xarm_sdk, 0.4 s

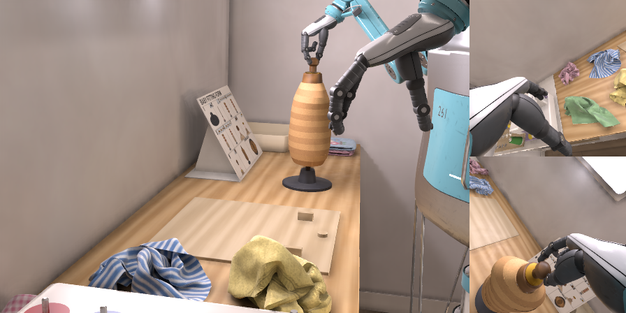R 220 -696 1179, 0 0 -100, 100 -6 0, 3, tips -1 35 124, 31 62 125, 6 44 70. L 409 319 1169, 0 0 -100, -100 0 0, 96, tips 15 12 123, 21 -106 124, 4 -106 125. Base. Camera 685 982 1289, -13 -96 -24, -99 13 2
right.set_servo_cartesian([220.3, -695.9, 1178.7, -179.7, 0.0, 86.8])
right.set_gripper_position(31)
right.move_thumb(-1.2, 34.6, 124.3)
right.move_index(31.0, 61.9, 124.8)
right.move_middle(6.2, 44.3, 70.0)
left.set_servo_cartesian([409.1, 319.3, 1168.7, 179.9, 0.0, -90.0])
left.set_gripper_position(850)
left.move_thumb(15.2, 12.0, 123.1)
left.move_index(21.2, -105.7, 124.2)
left.move_middle(4.1, -106.2, 125.3)
base.move(0.0, 0.0, 0.0)

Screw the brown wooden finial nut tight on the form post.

right.set_servo_cartesian([220.3, -695.9, 1178.8, -179.7, 0.0, 86.8])
right.set_gripper_position(0)
right.move_thumb(15.2, 39.4, 121.8)
right.move_index(20.7, 56.4, 122.1)
right.move_middle(6.2, 44.3, 69.3)
left.set_servo_cartesian([409.2, 319.1, 1168.7, 179.9, 0.0, -90.0])
base.move(0.1, 0.0, 0.0)
